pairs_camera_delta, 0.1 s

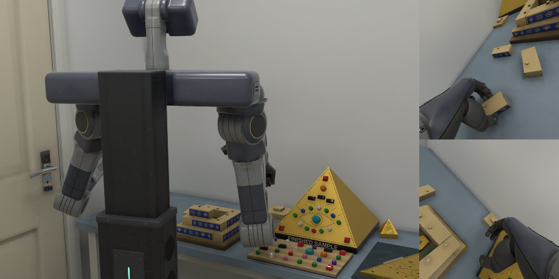R 163 187 1697, 1 98 18, 31 -18 93, 42, tips 15 18 124, 24 75 125, 6 75 125, -10 41 66, -22 39 59. L -269 261 1904, 1 98 18, -89 9 -45, 31, tips 16 -23 124, 23 -69 125, 6 -69 125, -10 -40 65, -21 -39 59. Base. Camera 1423, -2 -98 -18

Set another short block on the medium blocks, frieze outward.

R: position x=+0 y=+0 z=+0 grip=+1 thumb thumb_x=+0 thumb_y=-1 thumb_z=+0 index index_x=+0 index_y=+0 index_z=+0 middle middle_x=+0 middle_y=+1 middle_z=+0 ring ring_x=+0 ring_y=+0 ring_z=+0 little little_x=+0 little_y=+0 little_z=+0 | L: position x=+0 y=+0 z=+0 grip=-16 thumb thumb_x=+3 thumb_y=-30 thumb_z=-10 index index_x=-1 index_y=+14 index_z=-4 middle middle_x=-1 middle_y=+14 middle_z=-6 ring ring_x=+0 ring_y=+0 ring_z=-3 little little_x=+1 little_y=+0 little_z=-3
